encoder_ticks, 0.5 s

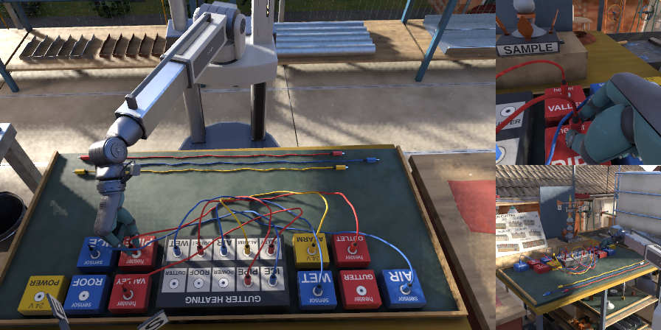R joints 22 93 240 30 -47 11, 890 -217 85, 36 49 -79, 85 -53 6, 0, tips 16 43 121, 16 66 122, 7 32 70, -8 29 64, -17 31 56. Torso joints 575. Base. Camera 1295 37 849, -64 3 -77, 6 100 0
2296,3102,240,2390,1518,2168,0,16,43,121,16,66,122,7,32,70,-8,29,64,-17,31,56,575,0,0,2048

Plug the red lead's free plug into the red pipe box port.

2296,3097,240,2393,1522,2164,0,17,57,114,17,53,119,7,32,69,-9,29,63,-17,31,57,575,0,0,2048
